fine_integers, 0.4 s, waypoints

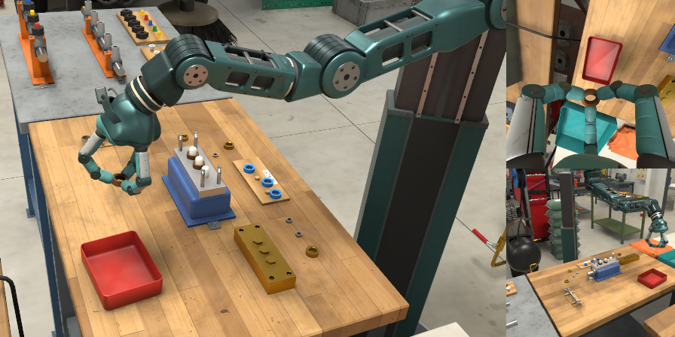R 463 -582 220, 9 -15 -98, -34 92 -17, 21, tips 0 -19 136, 16 9 136, -16 9 136. Base. Camera 1231 -281 807, -83 -9 -55, -17 98 9
46275,-58230,22035,-5408,30174,-2519,2077,0,-1858,13567,1625,938,13593,-1620,935,13571,0,0,0

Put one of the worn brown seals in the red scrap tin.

46271,-58198,11833,-5409,30168,-2528,611,0,285,11859,-1075,-762,10594,1070,-659,10757,0,0,1
